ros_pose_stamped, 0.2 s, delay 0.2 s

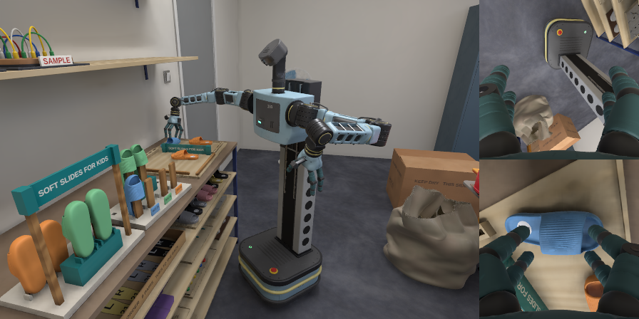R 397 -653 62, 23 11 -97, -87 -42 -26, 67, tips 18 -42 130, 19 42 131, -19 41 131, -19 -42 131. L 242 412 138, -13 -37 -92, 6 -93 36, 112, tips 19 66 131, 19 -66 131, -19 -66 131, -19 66 131. Base. Camera 932 1110 594, -47 -80 -37, -86 51 -2
right_pose: {position: {x: 0.3970, y: -0.6531, z: 0.0623}, orientation: {x: -0.839, y: 0.529, z: -0.068, w: 0.110}}
right_gripper: {position: 0.0669}
right_thumb: {thumb_x: 0.0185, thumb_y: -0.0415, thumb_z: 0.1305}
right_index: {index_x: 0.0186, index_y: 0.0416, index_z: 0.1308}
right_middle: {middle_x: -0.0186, middle_y: 0.0415, middle_z: 0.1308}
right_ring: {ring_x: -0.0186, ring_y: -0.0418, ring_z: 0.1309}
left_pose: {position: {x: 0.2425, y: 0.4124, z: 0.1380}, orientation: {x: 0.980, y: 0.019, z: -0.072, w: 0.185}}
left_gripper: {position: 0.1117}
left_thumb: {thumb_x: 0.0186, thumb_y: 0.0661, thumb_z: 0.1310}
left_index: {index_x: 0.0186, index_y: -0.0661, index_z: 0.1310}
left_middle: {middle_x: -0.0186, middle_y: -0.0661, middle_z: 0.1310}
left_ring: {ring_x: -0.0186, ring_y: 0.0661, ring_z: 0.1310}
base: {forward: 0.0000, left: 0.0000, turn_left: 0.000}

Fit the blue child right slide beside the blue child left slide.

right_pose: {position: {x: 0.3962, y: -0.6532, z: 0.0523}, orientation: {x: -0.839, y: 0.529, z: -0.069, w: 0.110}}
right_gripper: {position: 0.0668}
right_thumb: {thumb_x: 0.0185, thumb_y: -0.0417, thumb_z: 0.1305}
right_middle: {middle_x: -0.0186, middle_y: 0.0417, middle_z: 0.1308}
right_ring: {ring_x: -0.0186, ring_y: -0.0424, ring_z: 0.1309}
left_pose: {position: {x: 0.2424, y: 0.4124, z: 0.1379}, orientation: {x: 0.980, y: 0.019, z: -0.073, w: 0.186}}
base: {forward: 0.0000, left: 0.0003, turn_left: 0.000}
